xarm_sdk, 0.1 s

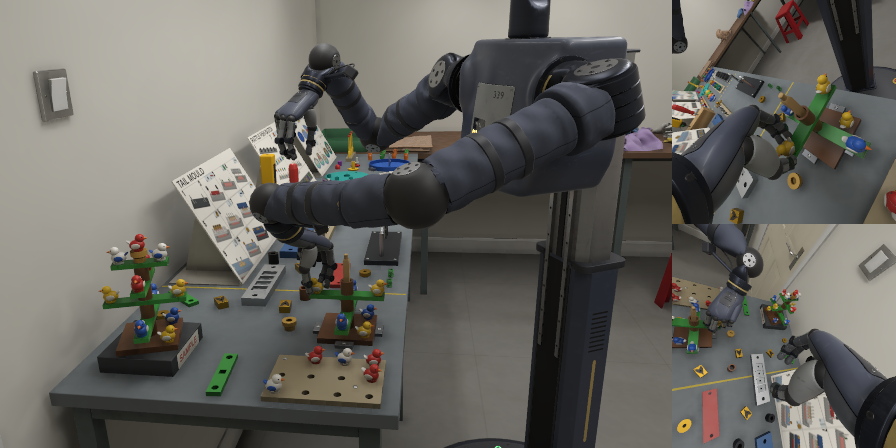R 420 -301 1131, 0 0 -100, 88 47 0, 38, tips 15 20 124, 24 73 125, 6 73 126, -10 41 66, -21 39 60. L 452 -76 902, 1 -3 -100, 83 56 -1, 25, tips 15 -26 124, 24 -66 125, 6 -65 126, -10 -43 56, -22 -42 51. Base. Camera 717 947 1374, -27 -91 -31, -95 30 -3
right.set_servo_cartesian([419.7, -300.8, 1131.1, -179.8, -0.1, 117.9])
right.set_gripper_position(333)
right.move_thumb(14.8, 20.3, 124.3)
right.move_index(24.0, 72.7, 125.4)
right.move_middle(6.4, 73.2, 125.6)
right.move_ring(-9.8, 40.5, 66.0)
right.move_little(-21.4, 38.6, 59.6)
left.set_servo_cartesian([452.2, -75.9, 902.4, -179.6, 1.6, 124.1])
left.set_gripper_position(220)
left.move_thumb(15.0, -25.5, 124.3)
left.move_index(23.9, -66.1, 125.2)
left.move_middle(5.9, -64.7, 125.5)
left.move_ring(-10.2, -43.1, 55.9)
left.move_little(-21.8, -41.6, 51.1)
base.move(0.0, 0.0, 0.0)

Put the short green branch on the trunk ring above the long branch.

right.set_servo_cartesian([419.7, -300.8, 1131.2, -179.8, -0.1, 117.9])
right.set_gripper_position(337)
right.move_thumb(14.9, 19.5, 124.3)
right.move_index(24.1, 73.4, 125.4)
right.move_middle(6.5, 73.6, 125.5)
right.move_ring(-9.8, 40.6, 66.2)
right.move_little(-21.1, 38.6, 59.6)
left.set_servo_cartesian([452.2, -76.0, 902.7, -179.6, 1.6, 124.1])
left.set_gripper_position(243)
left.move_thumb(15.1, -25.7, 124.2)
left.move_index(23.9, -67.9, 125.3)
left.move_middle(5.9, -68.5, 125.5)
left.move_ring(-10.2, -42.1, 59.9)
left.move_little(-21.8, -40.6, 54.1)
base.move(-0.1, 0.0, 0.0)
